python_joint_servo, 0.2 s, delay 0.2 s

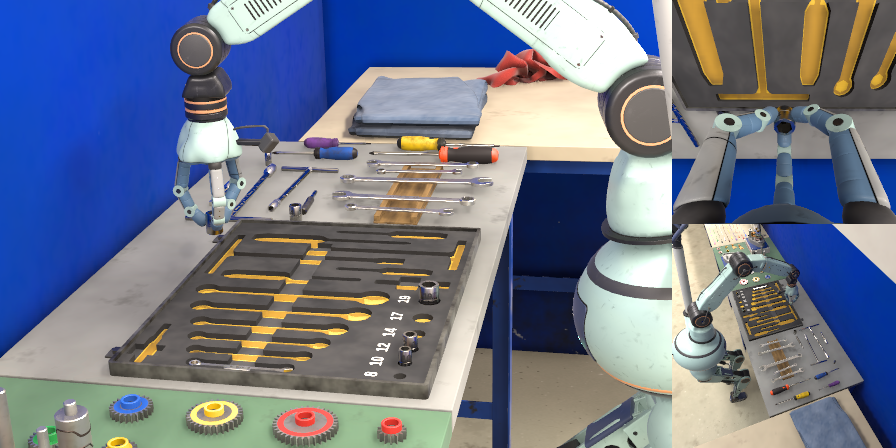R joints -6 33 78 -1 57 -53, 561 62 884, 1 0 -100, 51 86 1, 18, tips 0 -16 146, 15 9 146, -15 9 146. Torso joints 197. Base. Camera 20 1507 1423, 23 -91 -34, -97 -23 -5
arm.servo_j([-0.107, 0.581, 1.366, -0.022, 1.001, -0.925])
arm.gripper.move(0.018)
arm.move_thumb(0.000, -0.016, 0.146)
arm.move_index(0.015, 0.009, 0.146)
arm.move_middle(-0.015, 0.009, 0.146)
torso.move(0.197)
base.move(0.000, 0.000, 0.000)

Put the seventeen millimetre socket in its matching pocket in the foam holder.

arm.servo_j([-0.235, 0.358, 1.785, -0.055, 0.817, -0.772])
arm.gripper.move(0.003)
arm.move_thumb(0.000, -0.005, 0.141)
arm.move_index(0.003, 0.001, 0.139)
arm.move_middle(-0.002, 0.002, 0.139)
